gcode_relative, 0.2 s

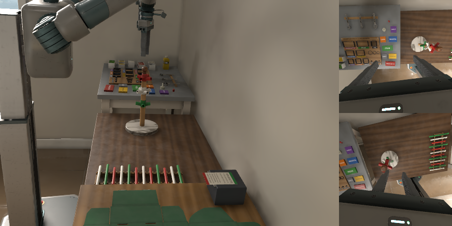R 491 145 459, 0 -1 -100, -45 -89 1, 48. L 536 496 547, 0 -1 -100, 0 -100 1, 128. Base. Camera 174 -1457 803, 26 89 -38, 96 -25 8

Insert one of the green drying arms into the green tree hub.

T1 G91 G1 X-1.6 Y-3.7 Z1.1 A0.2 B-0.1 C0.0 S47.5
T2 G91 G1 X-1.7 Y-4.0 Z2.3 A0.1 B-0.1 C0.0 S128.0
M100 (base) -27.6 -42.7 -2.9
